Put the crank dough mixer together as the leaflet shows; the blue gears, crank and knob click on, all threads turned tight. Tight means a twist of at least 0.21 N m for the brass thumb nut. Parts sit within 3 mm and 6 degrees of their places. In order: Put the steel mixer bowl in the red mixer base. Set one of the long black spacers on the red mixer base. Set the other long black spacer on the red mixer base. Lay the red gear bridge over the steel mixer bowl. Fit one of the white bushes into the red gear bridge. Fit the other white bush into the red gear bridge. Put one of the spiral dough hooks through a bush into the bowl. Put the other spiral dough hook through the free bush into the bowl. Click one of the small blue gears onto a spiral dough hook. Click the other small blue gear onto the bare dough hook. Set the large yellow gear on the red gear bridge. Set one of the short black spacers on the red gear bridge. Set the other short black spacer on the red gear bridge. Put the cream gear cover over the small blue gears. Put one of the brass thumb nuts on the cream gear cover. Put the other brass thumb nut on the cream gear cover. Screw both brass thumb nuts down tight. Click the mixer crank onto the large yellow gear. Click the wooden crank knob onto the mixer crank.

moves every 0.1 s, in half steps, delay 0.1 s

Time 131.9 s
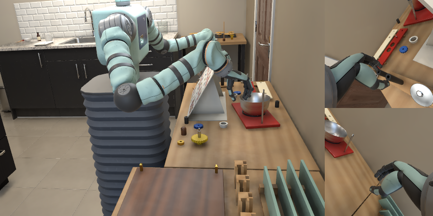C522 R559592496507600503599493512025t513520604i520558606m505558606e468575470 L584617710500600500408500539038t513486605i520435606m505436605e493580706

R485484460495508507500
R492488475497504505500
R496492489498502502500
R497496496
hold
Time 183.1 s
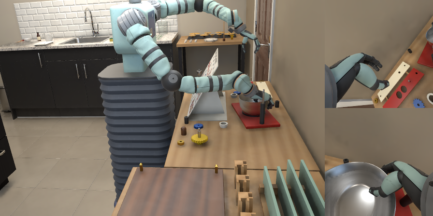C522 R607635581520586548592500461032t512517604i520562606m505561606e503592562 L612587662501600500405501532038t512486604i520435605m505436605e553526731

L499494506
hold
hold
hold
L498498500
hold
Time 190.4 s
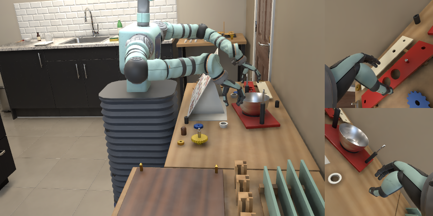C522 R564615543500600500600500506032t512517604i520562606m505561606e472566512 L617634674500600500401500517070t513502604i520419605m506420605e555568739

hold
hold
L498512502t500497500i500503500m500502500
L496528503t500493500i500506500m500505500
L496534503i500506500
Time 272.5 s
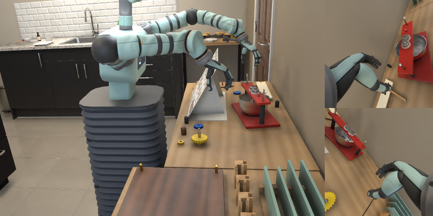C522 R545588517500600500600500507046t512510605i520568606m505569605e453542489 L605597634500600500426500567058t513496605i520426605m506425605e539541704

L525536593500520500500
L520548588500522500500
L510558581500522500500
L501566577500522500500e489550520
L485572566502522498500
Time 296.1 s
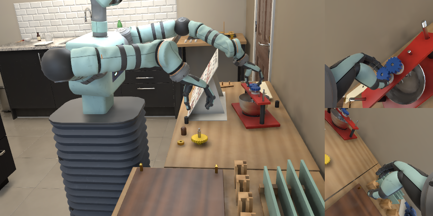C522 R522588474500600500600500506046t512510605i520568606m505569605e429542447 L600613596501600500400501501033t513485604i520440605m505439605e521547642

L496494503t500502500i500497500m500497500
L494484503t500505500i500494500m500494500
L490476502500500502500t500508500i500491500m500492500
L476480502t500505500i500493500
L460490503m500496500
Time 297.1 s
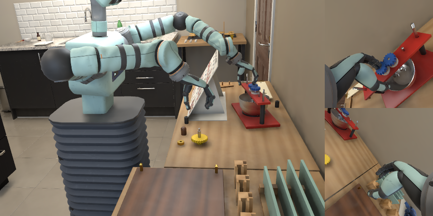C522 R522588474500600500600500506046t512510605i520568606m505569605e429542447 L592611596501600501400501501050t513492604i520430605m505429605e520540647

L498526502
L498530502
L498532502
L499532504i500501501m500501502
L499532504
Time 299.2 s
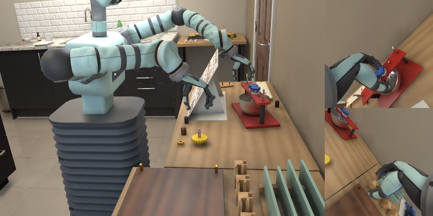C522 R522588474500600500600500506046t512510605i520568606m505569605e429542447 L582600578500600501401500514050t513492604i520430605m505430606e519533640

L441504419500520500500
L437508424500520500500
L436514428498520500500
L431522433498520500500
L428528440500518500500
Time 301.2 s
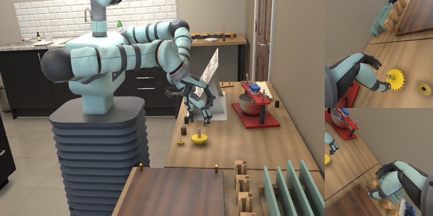C522 R522588474500600500600500506046t512510605i520568606m505569605e429542447 L528627529500600501421500561050t513492604i520429605m505430606e516545608

L498536500
L496544501i500505500m500506499
L498542500t500496500i500505500m500505500
L498530500t500496500i500505500m500504500
L496516503t500496500i500505500m500504500
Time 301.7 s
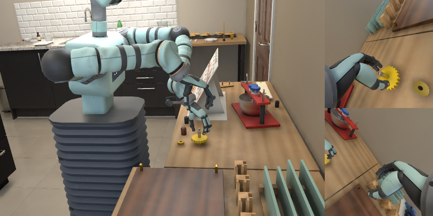C522 R522588474500600500600500506046t512510605i520568606m505569605e429542447 L528637529500600501421499561037t513486604i520436605m505436605e516553606

Lt500496500i500505500m500504500
L498500502t500496500i500505500m500504500
Lt500496500i500504500m500504500
Lt500496500i500505500m500504500
Lt500496500i500505500m500504500
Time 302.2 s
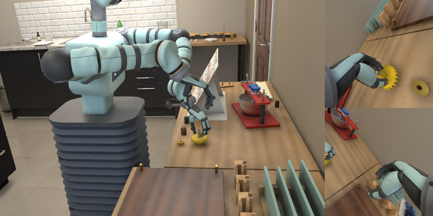C522 R522588474500600500600500506046t512510605i520568606m505569605e429542447 L528639529500600501421500561026t513480604i520443605m505442605e516555606

Lt500496500m500504500
Lt500496500i500505500m500504500
Lt500496500i500505500m500504500
Lt500496500i500505500m500504500
Lt500495500i500505500m500504500
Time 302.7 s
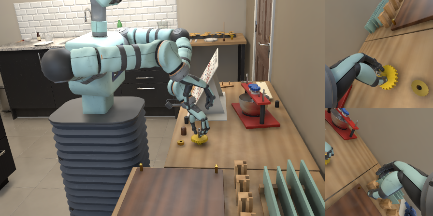C522 R522588474500600500600500506046t512510605i520568606m505569605e429542447 L528639529500600501421500561014t513475605i520450605m505448605e516555606

Lt500495500i500505500m500504500
L498494502t500495500i500505500m500504500
L498480502t499500500m500505500e498480498
L503462506t500497499i499502499m500501499
L524448518500498500500t500492497i499503498m500502498
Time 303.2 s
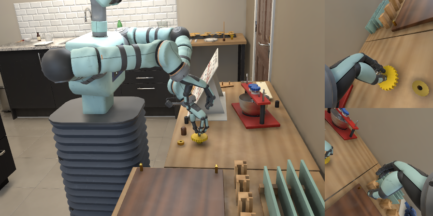C522 R522588474500600500600500506046t512510605i520568606m505569605e429542447 L528636529500600501421500561006t513472605i521455606m505453606e516553606

L544440531500496500500t501487495i499503498m500503497
L562442542500494500500t501488496i499504498
L574448548500492500500m500505498
L576450549500490500500t501491497i498505498
L576450549500490500500
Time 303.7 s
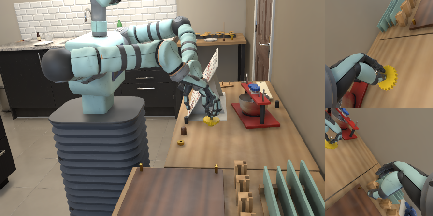C522 R522588474500600500600500506046t512510605i520568606m505569605e429542447 L543622538500600501418500557004t513469604i520455605m505451605e518543616

L576452549500492500500m499506497
L576452549500492500500
L576452549500490498500e501486528
L578452551500490498500e502490520
L578452551500490500500
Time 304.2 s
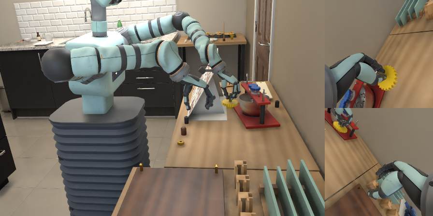C522 R522588474500600500600500506046t512510605i520568606m505569605e429542447 L565609552500600500413500549004t513469604i520455605m505452605e519538627

L576452549500492500500
L576454549500492498500
L576456551502490498500
L574460550500492500500
L571470546500494500500
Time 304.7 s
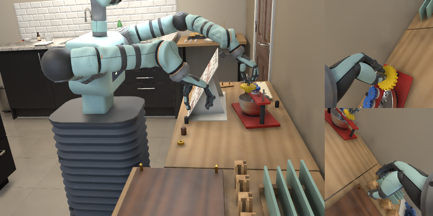C522 R522588474500600500600500506046t512510605i520568606m505569605e429542447 L587598565500600501409499542004t513469604i520455605m505452605e520539632

L560494538500494498500
L542514529
L522522518
L505520507
L499510504
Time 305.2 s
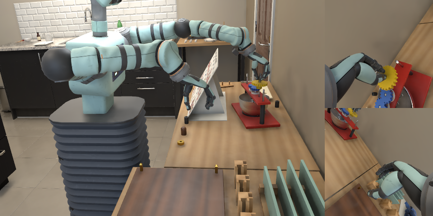C522 R522588474500600500600500506046t512510605i520568606m505569605e429541447 L600599573500600500408499539004t513469604i520455605m505452605e521547629

hold
hold
hold
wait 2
L494496501
Lt500491498
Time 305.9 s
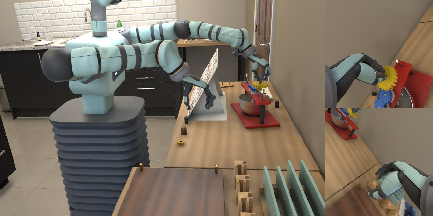C522 R522588474500600500600500506046t512510605i520568606m505569605e429541447 L600600573500600500408500539004t513469604i520455605m505452605e521548629

hold
hold
hold
hold
hold
hold
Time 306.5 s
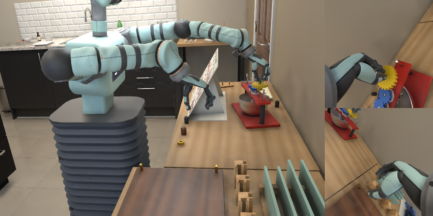C522 R522588474500600500600500506046t512510605i520568606m505569605e429541447 L600600572500600500408500539004t513470605i519455605m505452605e521548629

hold
L494510503498494500500
L494520503496490499500
L496518503
L496512503500498500500
L496508503
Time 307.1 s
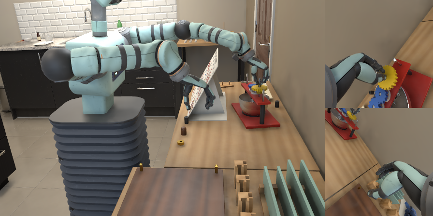C522 R522588474500600500600500506046t512510605i520568606m505569605e429541447 L599604572500600499406501535004t513470605i519455605m505452605e521549629

L496506503
L496506503
L496508503
L496508503t500490496i500504499
L496506503
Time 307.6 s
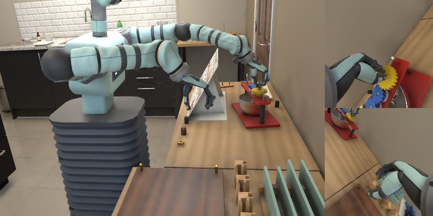C522 R522588474500600500600500506046t512510605i520568606m505569605e429541447 L599608572500600499406500534004t513470605i520455605m505452605e522551629

L496502503
hold
Lt499495498i499502499m501504498
hold
L496498503t499496499i499501500m500503499
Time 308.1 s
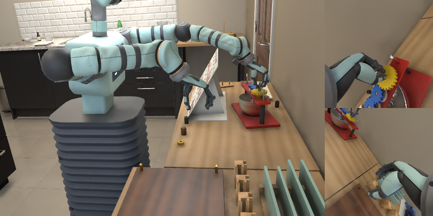C522 R522588474500600500600500506046t512510605i520568606m505569605e429541447 L599608572500600499406501535004t513470604i520456605m505451605e522551629

L496496503t500498500i500501500m499501500
Lt501499500i500499500m499500500
Lt501500500m500499500
Lt501501500i500498500m500498500
Lt500502500i500497500m500497500
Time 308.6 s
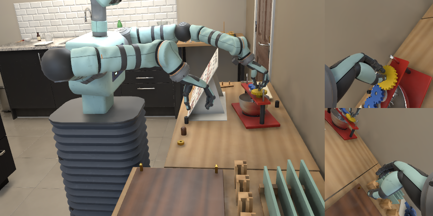C522 R522588474500600500600500506046t512510605i520568606m505569605e429541447 L599608572500600499406501535006t513471605i520455605m505450605e522551629

L496494503t500506500i500492500m500494500
L496480503t500511500i500485500m500489500
L494462503t500513500i500483500m500487500e498478498
L486440502i500488500m501491500e497462507
L473428499e493452518
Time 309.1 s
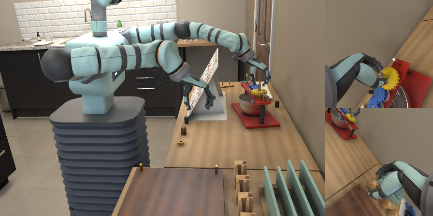C522 R522588474500600500600500506046t512510605i520568606m505569605e429541447 L599603572500600499406501534031t513482605i520439605m505438605e521549629

L441446490500504500500e492446532
L412472487500508500500e488444545
L400488488500510500500e485450539
L398494486500510502500e485456529
L398504488500510502500e486464523
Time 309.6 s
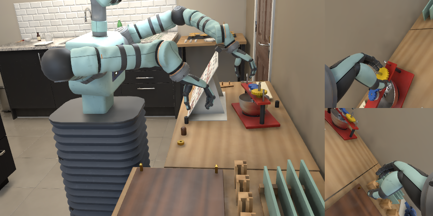C522 R522588474500600500600500506046t512510605i520568606m505569605e429541447 L579593569501600499408502540038t513486605i520436605m506435605e518533639

L399514494500510502500
L401522502500510502500
L404534509500510502500
L409544516500510502500
L414552522500510502500
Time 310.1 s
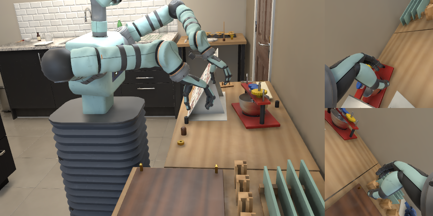C522 R522588474500600500600500506046t512510605i520568606m505569605e429542447 L553600568501600499412502548038t513486605i520436605m506435605e515526646

L421560526500510502500
L428564529502510502500
L428566531500510502500
L430564531500508502500
L432562531500508502500e509546515
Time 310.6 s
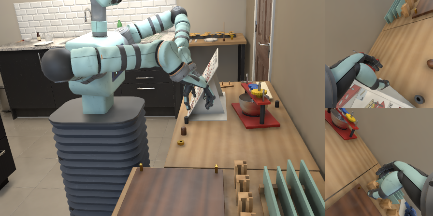C522 R522588474500600500600500506046t512510605i520568606m505569605e429542447 L532618575501600499417501556038t513486605i520436605m506435605e517534652

L436560530500508502500e508548511
L447552524500508500500
L462546517
L481530509500502500500
L491522506
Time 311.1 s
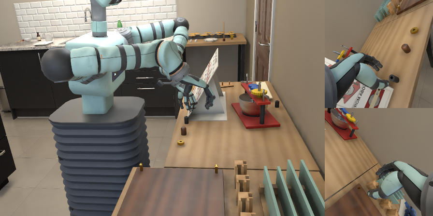C522 R522588474500600500600500506046t512510605i520568606m505569605e429542447 L519632581500600500421500561038t513486605i520436605m506435605e519548656

L496510503
L496502503
hold
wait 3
L500498502
L502498502
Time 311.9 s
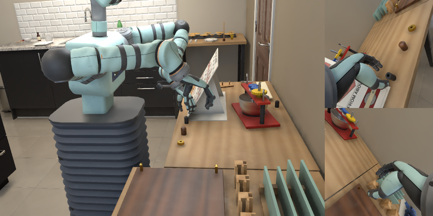C522 R522588474500600500600500506046t512510605i520568606m505569605e429542447 L518635582500600500421500561038t513486605i520436605m506435605e519551656

hold
hold
hold
L496510499t500494500i500505500m500505500
L495524497
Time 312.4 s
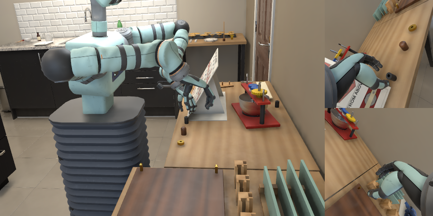C522 R522588474500600500600500506046t512510605i520568606m505569605e429542447 L519635581500600500421500561038t513486605i520436605m506435605e519551656

L496530499i500505500m500505500
L496530501t500495500i500505500m500505500e502528489
L496522501t500496500i500505500m500505500e503516491
L496512501t500496500i500505500m500505500
Lt500496500i500505500m500505500
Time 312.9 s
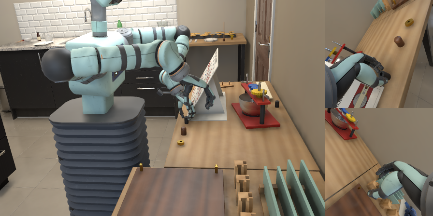C522 R522588474500600500600500506046t512510605i520568606m505569605e429542447 L518643581500600500421500561022t513478605i520444605m506444605e520557654

L498498502t500496500i500505500m500505500
Lt500495500i500505500m500505500
L498494502t499500500i500505500m500501500
L500480502i500505500
L504460499t500497499i499501500m500502499
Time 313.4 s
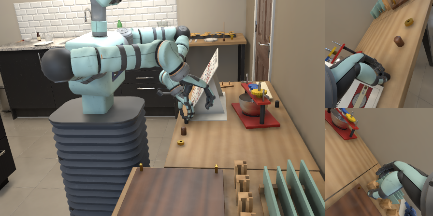C522 R522588474500600500600500506046t512510605i520568606m505569605e429542447 L518643581500600500421500561015t513476605i521450606m506447606e520558654

L520440488500498500500t501491498i499501499m500504499
L541426478t502487497i499502499m499506498
L555422470500496500500t502486496i499505498m499507498e494426479
L565426464500494500500m499507497e493428473
L570426461500494500500i499506498
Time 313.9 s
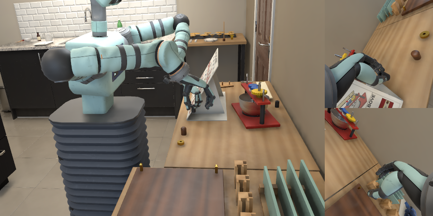C522 R522588474500600500600500506046t512510605i520568606m505569605e429542447 L528626575500600500419500559012t513473605i520450606m505448606e519543652

L570426461500494498500t500489497
L568428461500494498500
L571426463500494500500
L572426471500494500500
L574430481500494498500
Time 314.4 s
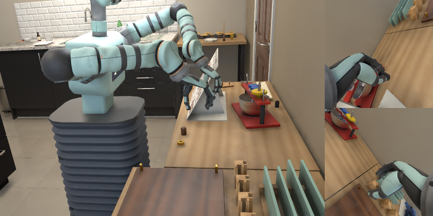C522 R522588474500600500600500506046t512510605i520568606m505569605e429542446 L548606564499600500416499554012t513474605i520451605m505448606e517529643

L578436504500494498500
L581446532500492498500
L576462561500494498500
L566478582500494498500
L557488591500494500500
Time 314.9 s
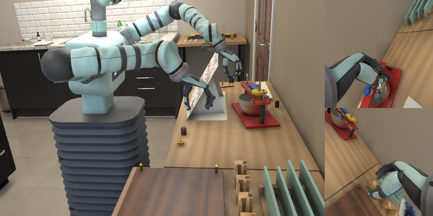C522 R522588474500600500600500506046t512510605i520568606m505569605e429542447 L570592571500600500413500549012t513474605i520451605m505448606e516527644

L552494594500494500500
L550494595500494498500
L550496595500494498500t499488496e493516542
L550496597500494500500e492514536
L550494597500492500500e496522533
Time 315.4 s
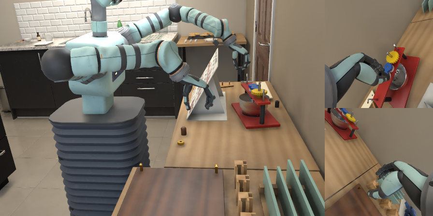C522 R522589474500600500600500506046t512510605i520568606m505569605e429542447 L585592597500600500410500544012t513474605i520451605m505448606e514531659

L549492593500492500500e499526527
L545498589500494500500e500526520
L538502576
L529506558502496498500
L517512536
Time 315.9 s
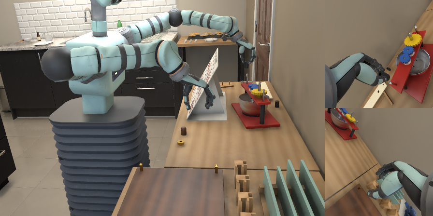C522 R522588474500600500600500506046t512510605i520568606m505569605e429541447 L597592620499600500408500540012t512473604i520451605m505448606e513537666

L505514515
L499510504
hold
L498498500
hold
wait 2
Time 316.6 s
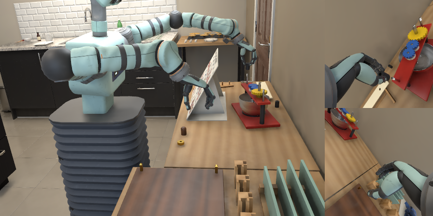C522 R522588474500600500600500506046t512510605i520568606m505569605e429542447 L599595623500600500408500539012t512473604i520451605m505448606e514540667

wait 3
L494506501497500496500
L492514499495500495500
L492518499495500495500
L494518499
L496514501
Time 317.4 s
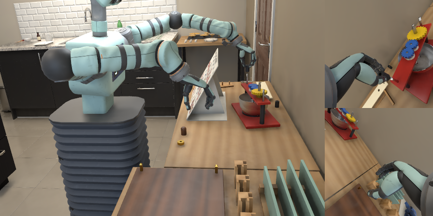C522 R522588474500600500600500506046t512510605i520568606m505569605e429542447 L599598622503600498408504538012t512473604i520451605m505448606e513541669

L498510500
L498510500
L496508501
L496504501
hold
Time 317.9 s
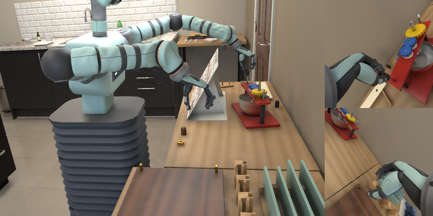C522 R522588474500600500600500506046t512510605i520568606m505569605e429542447 L599601622504600497408504538012t512473604i520451605m505448606e513543669

hold
hold
hold
hold
hold
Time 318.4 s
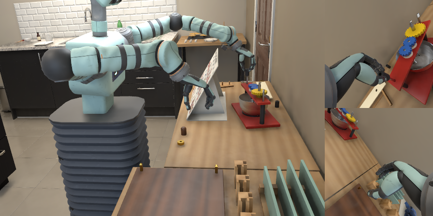C522 R522588474500600500600500506046t512510605i520568606m505569605e429542447 L598602622504600497408504538012t512473604i520451605m505448606e513543669

hold
L496502501
L496508501
L496514501
L498516500
L498520500t500489497i499506498
L496522503
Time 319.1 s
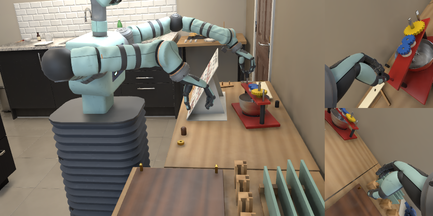C522 R522588474500600500600500506046t512510605i520568606m505569605e429542447 L598605622504600497408504538012t512473604i520451605m505448606e514545669

L496522503
L496520501
L496516501
L496512501
L496508501
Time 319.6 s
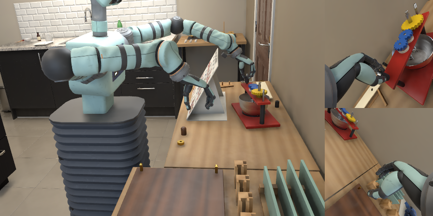C522 R522588474500600500600500506046t512510605i520568606m505569605e429541447 L598612622504600497408504538011t511473604i520452605m505448606e514548669

L496504501e503500493
hold
L496498501t502489497m500508497
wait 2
Lt502492498i499504499m500506498
L496496501t500497499i500501499m500502499
Lt500501500i500499500m500499500
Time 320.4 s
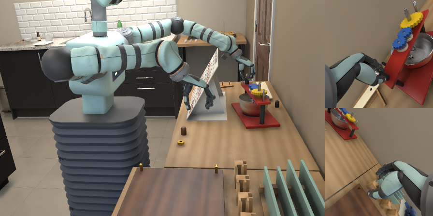C522 R522588474500600500600500506046t512510605i520568606m505569605e429542447 L598613622504600497408504538012t512473604i520452605m505447606e515548668

Li500499500m500499500
Lt500502500i500498500m500498500
L498494502t500503500i500498500m500498500
L498482502t500506500i500493500m500495499
L496468503t501510500i500487500m500490499
